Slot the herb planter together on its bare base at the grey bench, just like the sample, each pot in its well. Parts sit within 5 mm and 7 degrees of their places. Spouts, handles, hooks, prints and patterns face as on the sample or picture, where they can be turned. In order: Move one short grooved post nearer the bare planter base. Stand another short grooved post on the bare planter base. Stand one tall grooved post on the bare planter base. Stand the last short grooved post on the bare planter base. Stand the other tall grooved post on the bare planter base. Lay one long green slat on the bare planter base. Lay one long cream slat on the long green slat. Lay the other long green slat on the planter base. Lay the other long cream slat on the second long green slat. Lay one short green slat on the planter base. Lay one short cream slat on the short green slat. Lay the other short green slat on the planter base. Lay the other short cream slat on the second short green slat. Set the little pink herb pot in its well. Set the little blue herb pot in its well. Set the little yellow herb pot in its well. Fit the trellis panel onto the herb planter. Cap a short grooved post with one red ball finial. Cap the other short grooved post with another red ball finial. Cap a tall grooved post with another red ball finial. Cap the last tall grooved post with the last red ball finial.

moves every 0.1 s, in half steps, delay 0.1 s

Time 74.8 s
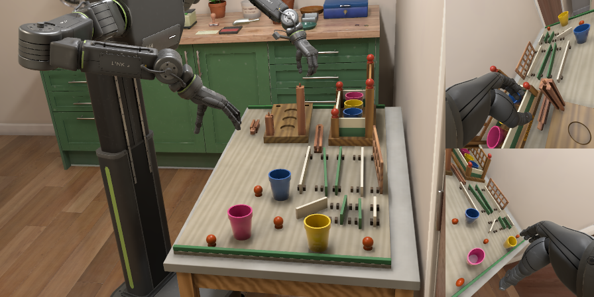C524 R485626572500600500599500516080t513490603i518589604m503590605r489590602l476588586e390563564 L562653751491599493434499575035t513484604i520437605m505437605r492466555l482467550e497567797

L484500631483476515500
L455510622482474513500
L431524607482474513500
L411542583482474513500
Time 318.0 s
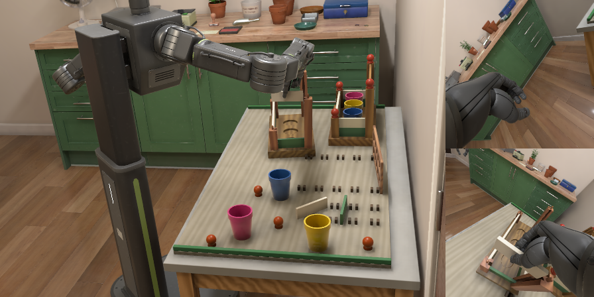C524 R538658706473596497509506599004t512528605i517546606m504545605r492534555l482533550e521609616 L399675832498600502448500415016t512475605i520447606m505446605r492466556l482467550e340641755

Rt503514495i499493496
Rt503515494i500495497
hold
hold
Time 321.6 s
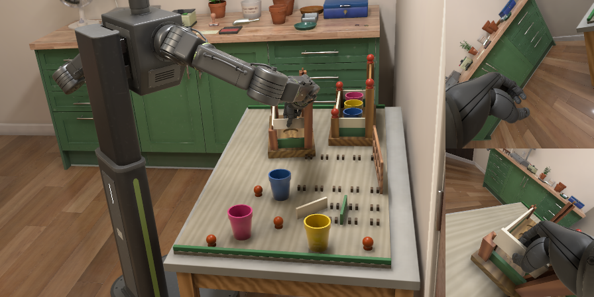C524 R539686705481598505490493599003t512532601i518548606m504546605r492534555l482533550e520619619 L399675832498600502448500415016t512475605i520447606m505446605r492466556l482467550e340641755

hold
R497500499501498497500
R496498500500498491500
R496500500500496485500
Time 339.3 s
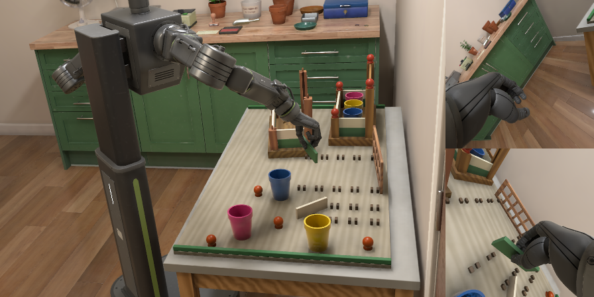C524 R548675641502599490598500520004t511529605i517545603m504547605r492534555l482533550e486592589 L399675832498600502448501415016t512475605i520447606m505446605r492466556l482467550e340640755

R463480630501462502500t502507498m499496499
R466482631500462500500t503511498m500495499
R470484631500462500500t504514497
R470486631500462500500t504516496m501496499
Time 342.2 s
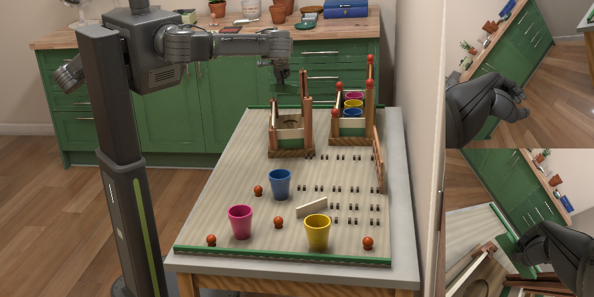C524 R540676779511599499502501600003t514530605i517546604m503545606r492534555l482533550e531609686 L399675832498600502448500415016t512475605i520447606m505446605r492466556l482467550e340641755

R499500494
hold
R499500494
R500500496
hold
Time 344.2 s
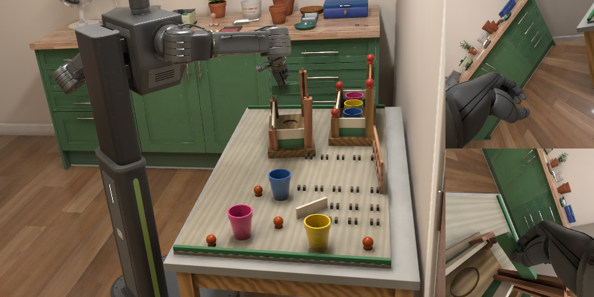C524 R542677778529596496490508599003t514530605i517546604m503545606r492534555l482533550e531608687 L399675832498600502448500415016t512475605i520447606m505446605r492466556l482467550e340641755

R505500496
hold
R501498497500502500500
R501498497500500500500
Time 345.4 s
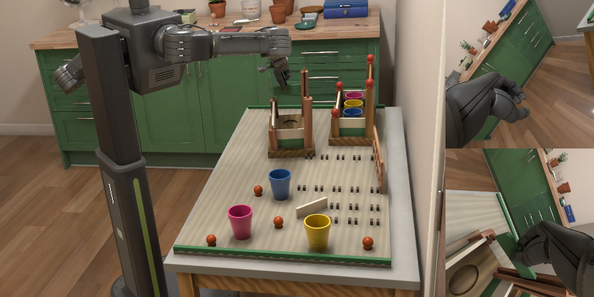C524 R544678778529595496490507599003t515530605i517547604m503545606r492534555l482533550e531608687 L399675832498600502448500415016t512475605i520447606m505446605r492466556l482467550e340641755

hold
R503502497500500504500
R507504497497498508500
R508510498499498507500
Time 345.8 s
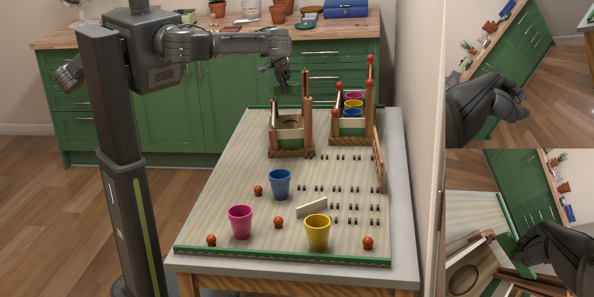C524 R544678778528596496490507599003t515530605i517547604m503545606r492534555l482533550e531608687 L399675832498600502448500415016t512475605i520447606m505446605r492466556l482467550e340641755

R505516497
R503520497
R503520497
R503518497500502500500
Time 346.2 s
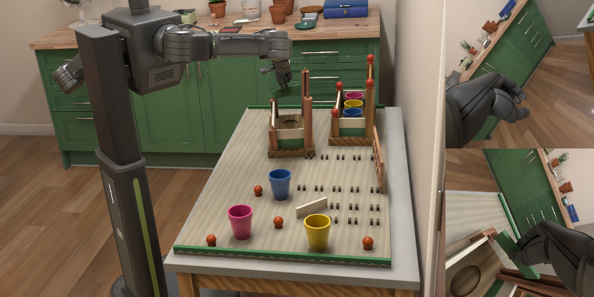C524 R544681778526597496489508599002t517531605i517547604m503545606r492534555l482533550e530611688 L399675832498600502448500415016t512475605i520447606m505446605r492466556l482467550e340641755

R503516497
R503512497500500500500t495500499m500501499
R503508497500498500500t494499498m501502498
R503506497500500500500t493499497m501503497e499498503
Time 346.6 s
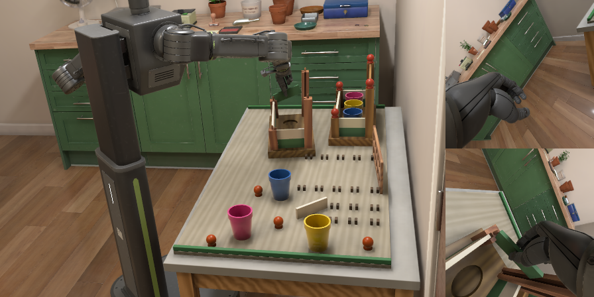C524 R545683778526597495489508599004t516529605i517546604m503545605r492534555l482533550e529612688 L399675832498600502448500415016t512475605i520447606m505446605r492466556l482467550e340641755

R501504497500504500500t495503497m501502499e499496507
R500504496500502500500t496506498m500500501
R498504496500498500500t498509499
R500508496500498500500
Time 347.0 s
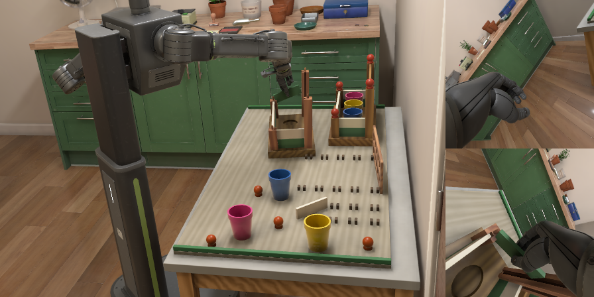C524 R545684778526597495490508599006t511527604i517545603m504547604r492534555l482533550e529611689 L399675832498600502448500415016t512475605i520447606m505446605r492466556l482467550e340641755

R498510496
R498510496
hold
hold
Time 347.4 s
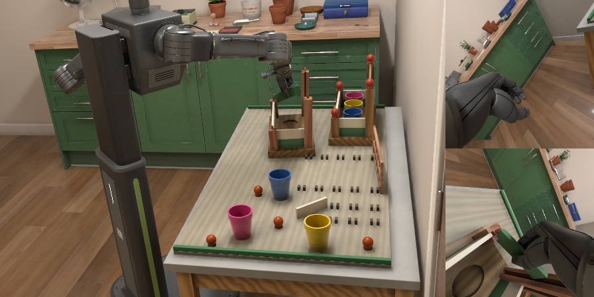C524 R545685778526597495489508599005t510528605i517546604m504546605r492534555l482533550e529612689 L399675832498600502448500415016t512475605i520447606m505446605r492466556l482467550e340641755

hold
R498500496502500504500
R499496498502500508500
R499494498501500511500
R498494496501500511500
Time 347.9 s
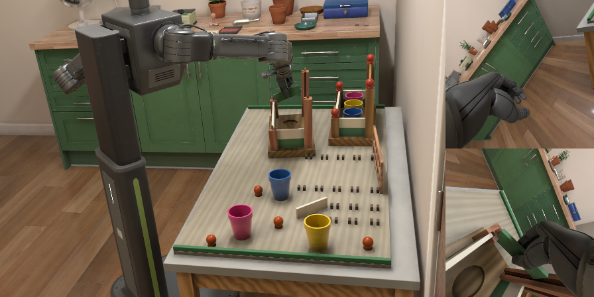C524 R545685778523597496489507599005t509528605i517546604m504546605r492534555l482533550e529613689 L399675832498600502448500415016t512475605i520447606m505446605r492466556l482467550e340641755

R498494496502502508500
hold
hold
hold
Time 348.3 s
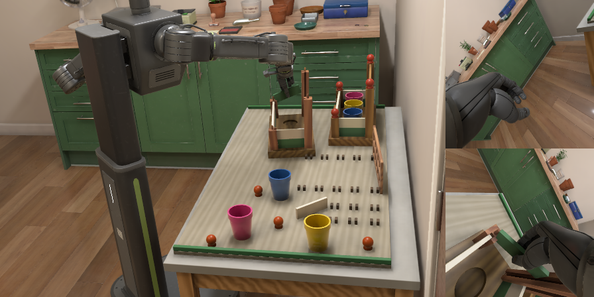C524 R545685778519598496490506599005t509528605i517546604m504546605r492534555l482533550e529613688 L399675832498600502448500415016t512475605i520447606m505446605r492466556l482467550e340641755

hold
R498498496496504500500
R498498496492506502500
R498498496489508501500
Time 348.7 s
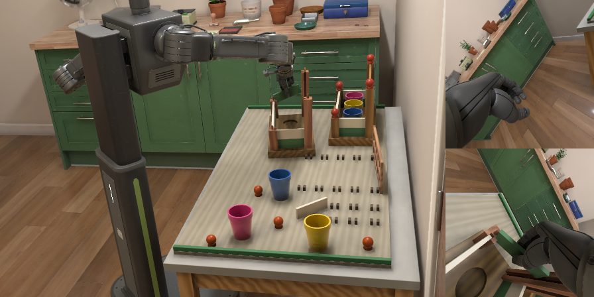C524 R545685778518598494491507599005t509529605i517546604m504546605r492534555l482533550e529613689 L399675832498600502448500415016t512475605i520447606m505446605r492466556l482467550e340641755

R498498496489508501500
hold
hold
hold
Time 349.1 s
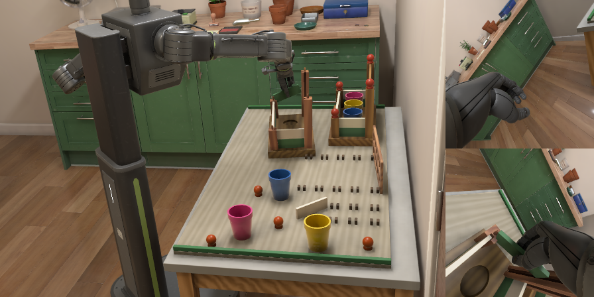C524 R545685778518598488495513599005t509529605i517546604m504546605r492534555l482533550e528612691 L399675832498600502448500415016t512475605i520447606m505446605r492466556l482467550e340641755

hold
hold
R501498497
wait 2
R503498497
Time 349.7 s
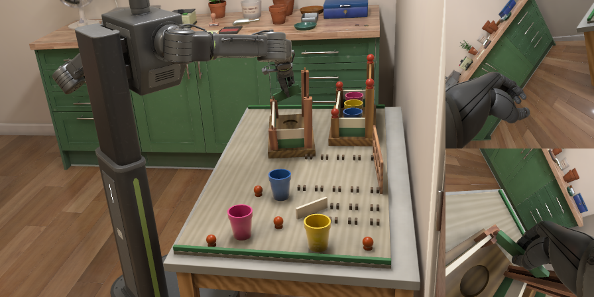C524 R545685778517598488495513599005t509529605i517546604m504546605r492534555l482533550e528612691 L399675832498600502448500415016t512475605i520447606m505446605r492466556l482467550e340641755

hold
hold
R503498497
hold
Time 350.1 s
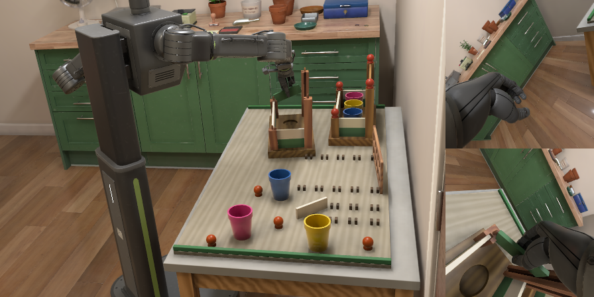C524 R545685778517598488495513599005t509529605i517546604m504547605r492534555l482533550e528612691 L399675832498600502448500415016t512475605i520447606m505446605r492466556l482467550e340641755

hold
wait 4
R497498497
hold
hold
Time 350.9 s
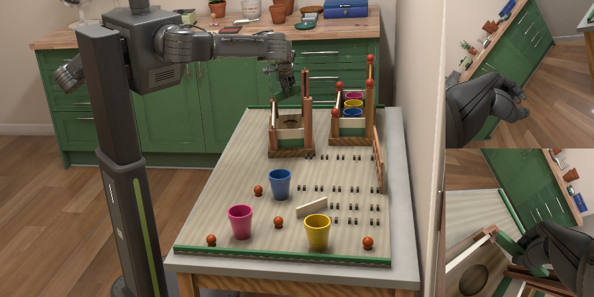C524 R546685778517598488495513599005t509529605i517546604m504547605r492534555l482533550e528612691 L399675832498600502448500415016t512475605i520447606m505446605r492466556l482467550e340641755

hold
hold
R501500497500500504500
R503504497501500506500
R503508497502500508500
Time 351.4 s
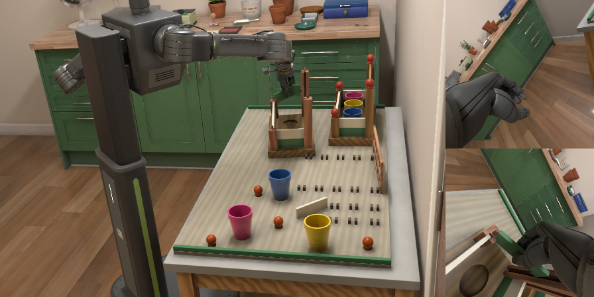C524 R545685778516598488495513599005t509529605i517546604m504547605r492534555l482533550e528613692 L399675832498600502448500415016t512475605i520447606m505446605r492466556l482467550e340641755

R501508497502500508500
R501508497502500508500
R498510496501500506500
R500510496
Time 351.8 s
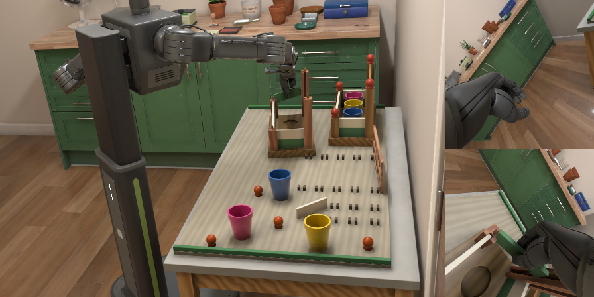C524 R546686778512599489495512599005t509529605i517546604m504547605r492534555l482533550e527614692 L399675832498600502448500415016t512475605i520447606m505446605r492466556l482467550e340641755

R499510498
R501510497
R498510496
R498506496
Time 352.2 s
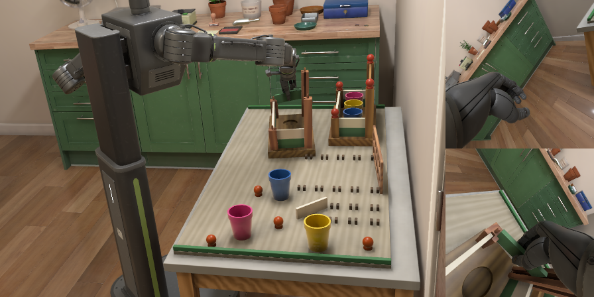C524 R546688778510599489495512599005t509529605i517546604m504547605r492534555l482533550e527616692 L399675832498600502448500415016t512475605i520447606m505446605r492466556l482467550e340641755

hold
hold
hold
R499500498
R501506497499500503500
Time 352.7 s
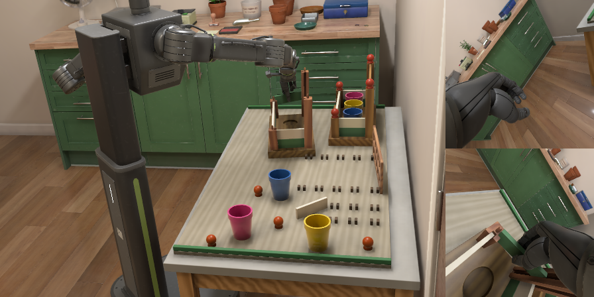C524 R546689778510599489495512599005t509529605i517546604m504547605r492534555l482533550e526617692 L399675832498600502448500415016t512475605i520447606m505446605r492466556l482467550e340641755

R500510496500500504500
R500512496501500506500
R498512496501500506500
R501514497501500506500
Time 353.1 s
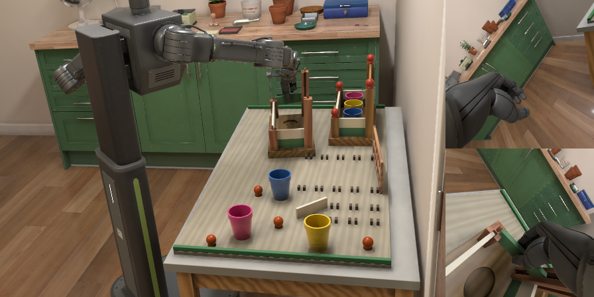C524 R546691778507599489495512599005t509529605i517546604m504547605r492534555l482533550e525619693 L399675832498600502448500415016t512475605i520447606m505446605r492466556l482467550e340641755

R501512497
R501512497
R498512496
R498514496
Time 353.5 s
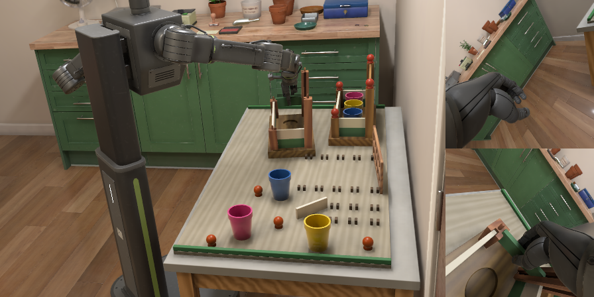C524 R546693778505599489494512599005t509529605i517546604m504547605r492534555l482533550e524621694 L399675832498600502448500415016t512475605i520447606m505446605r492466556l482467550e340641755

R499512498
R501512497
R501512497
R498514496
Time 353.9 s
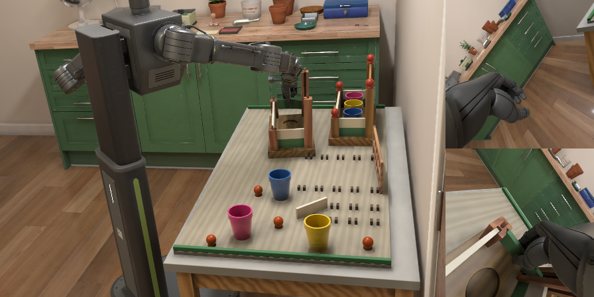C524 R546696778505599489494512599005t509528605i517546604m504546605r492534555l482533550e523622695 L399675832498600502448500415016t512475605i520447606m505446605r492466556l482467550e340641755

R498514496
R501514497
R501512497
R501512497
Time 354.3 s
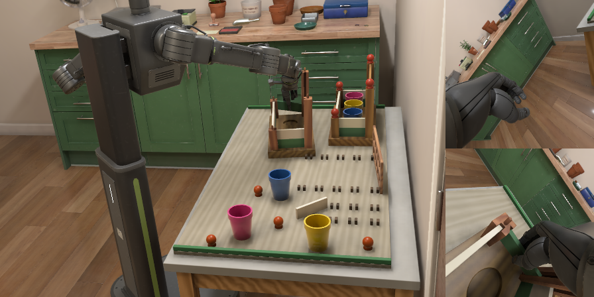C524 R546699778505599489494512599005t509528605i517546604m504546605r492534555l482533550e522624696 L399675832498600502448500415016t512475605i520447606m505446605r492466556l482467550e340641755

R498512496
R498514496
R501512497
R501512497
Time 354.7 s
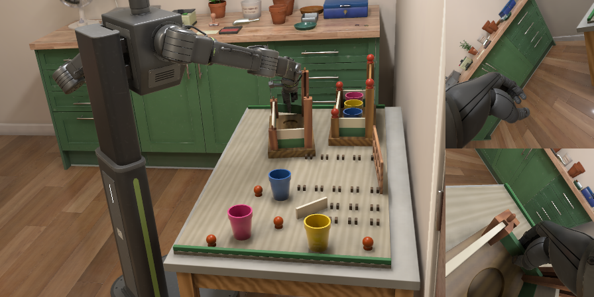C524 R546701778505599489494512599005t509529605i517546604m504546605r492534555l482533550e521626697 L399675832498600502448500415016t512475605i520447606m505446605r492466556l482467550e340641755

R499512498
R498512496
R498512496
R501510497
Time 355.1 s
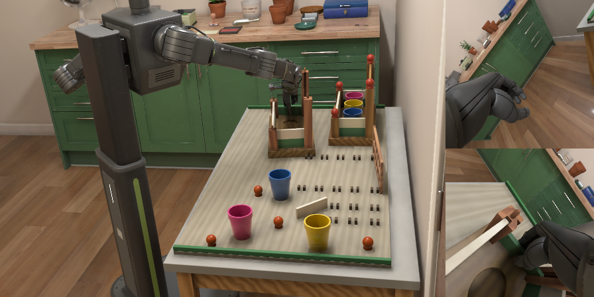C524 R546704778505599489494512599005t509529605i517546604m504546605r492534555l482533550e519628698 L399675832498600502448500415016t512475605i520447606m505446605r492466556l482467550e340641755

R499508498
hold
hold
hold
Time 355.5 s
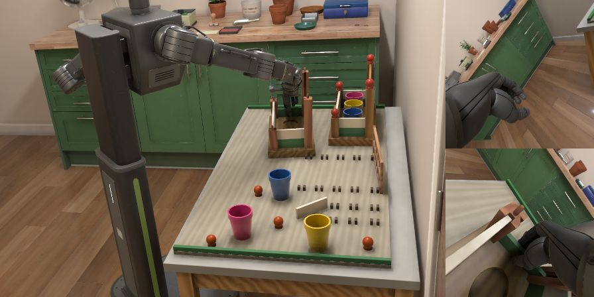C524 R546705778505599489494512599006t510528605i517547604m504546605r492534555l482533550e518628699 L399675832498600502448500415016t512475605i520447606m505446605r492466556l482467550e340641755

Rt500504499i500497499
Rt501500500i500499500
Rt500499500i500501500m500501500
Rt500498500i500502500m500502500
Rt500498500i500502500m500503500
Rt500497500i500503500m500504500
Ri500503500m500504500
Rt502499500i501503501m501504501
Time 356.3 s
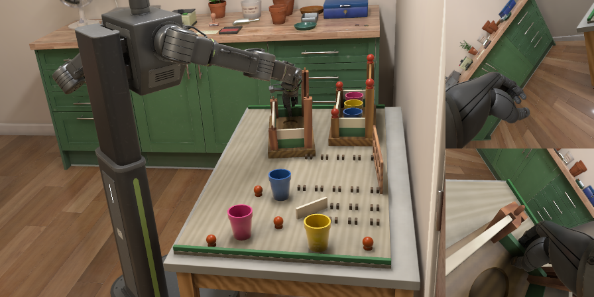C524 R546705778505599489494512599013t509524605i517550604m504551605r492534555l482533550e518628699 L399675832498600502448500415016t512475605i520447606m505446605r492466556l482467550e340641755

Ri502502501m501503500
Rt502501500i502502501
Rt502501500
Ri501501500
Ri501501500
hold
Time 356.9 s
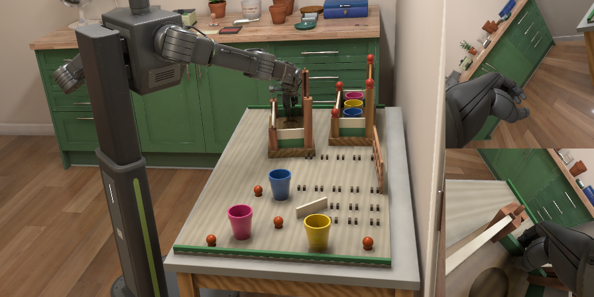C524 R546705778505599489494512599016t513525605i520553605m505554605r492534555l482533550e518628699 L399675832498600502448500415016t512475605i520447606m505446605r492466556l482467550e340641755

hold
R498494496e501490502 L499494498
R498482496e501478502 L499482498e503484501
R501462497e501462502 L499464498e503466501
R501446497e502450499 L500446496e501454502
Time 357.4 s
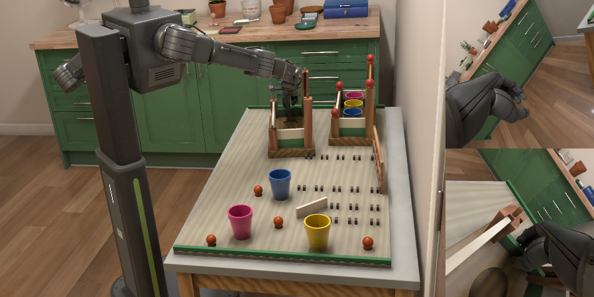C524 R546703778505599489494512599016t513525605i520553605m505554605r492534555l482533550e518625699 L399672832498600502448500415016t512475605i520447606m505446605r492466556l482467550e340638755

R498436496e506442495 L500436496e497446503
R498438496e505444496 L498438496e500446504
R498444496e502448499 L499444498e499448503
R498452496e495454504 L499452498e503452501
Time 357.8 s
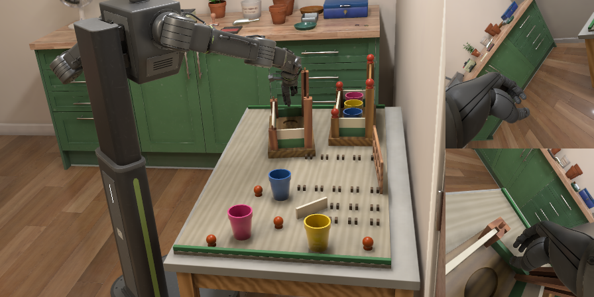C524 R546692778505599489494512599016t513525605i520553605m505554605r492534555l482533550e519615698 L399661832498600502448500415016t512475605i520447606m505446605r492466556l482467550e339628755

R499466498e489462510 L499466498e504458498
hold
hold
hold
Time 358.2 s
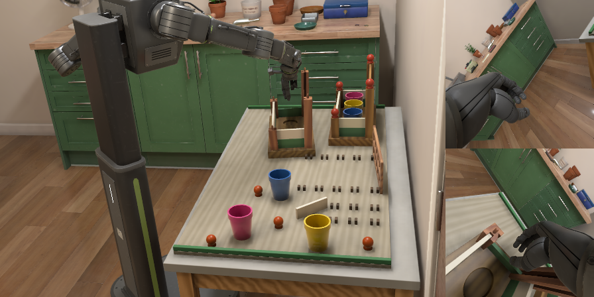C524 R546688778505599489494512599016t513525605i520553605m505554605r492534555l482533550e518610700 L399658832498600502448500415016t512475605i520447606m505446605r492466556l482467550e340623755

R501498497
hold
hold
R491484485502508499500t500499499i500501500m501501500
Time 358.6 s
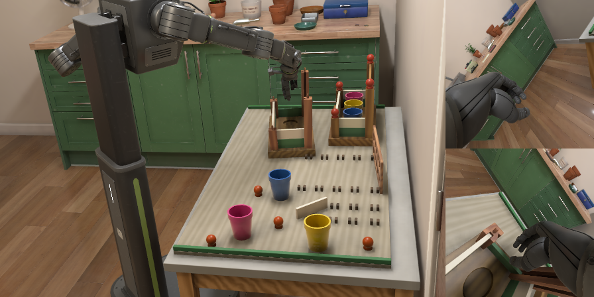C524 R546688778505599489494512599016t513525605i520553605m505554605r492534555l482533550e518610700 L399657832498600502448500415016t512475605i520447606m505446605r492466556l482467550e340623755

R479470470502518499500
R467454447502530499500t500499500
R456444430503538501500
R455444413501544502500
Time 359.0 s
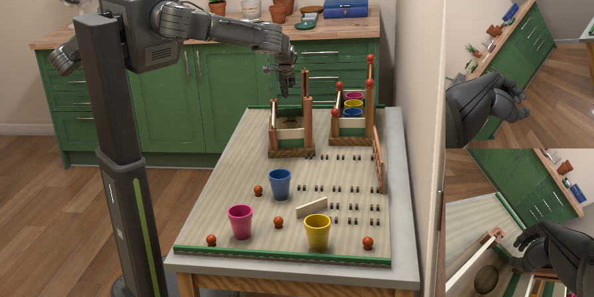C524 R543683773505599489507511599018t512524604i520554605m506555605r492534555l482533550e525605691 L399657832498600502448500415016t512475605i520447606m505446605r492466556l482467550e340623755

R457448403501546502500
R464454398501546502500
R471458394502546499500
R476464392502548499500
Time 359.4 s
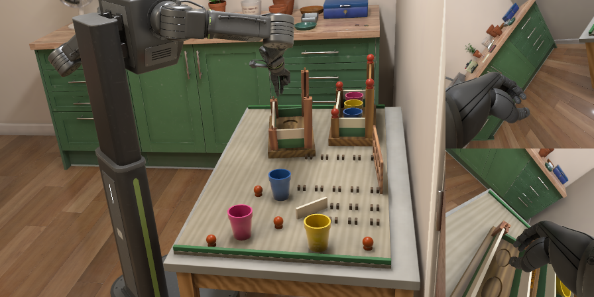C524 R535673754502599489537509593018t512524605i520554605m506555605r492534555l482533550e534595669 L399657832498600502448500415016t512475605i520447606m505446605r492466556l482467550e340623755

R481470388502548499500
R483474387502548499500
R486478385499546498500e492496407
R488482384499546498500e487494411
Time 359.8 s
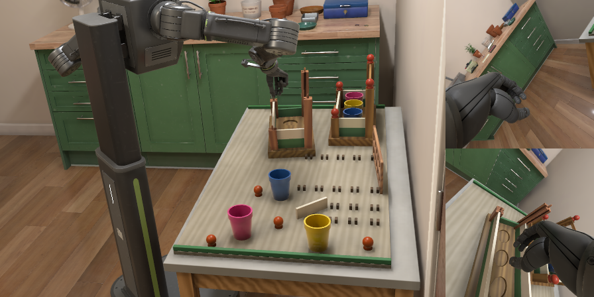C524 R532668737500600491559507580018t512524605i520554605m506555605r492534555l482533550e534595655 L399657832498600502448500415016t512475605i520447606m505446605r492466556l482467550e340623755

R490486383499546498500e484492413
R492488383499546498500
R495490384499548498500
R496494383499548498500
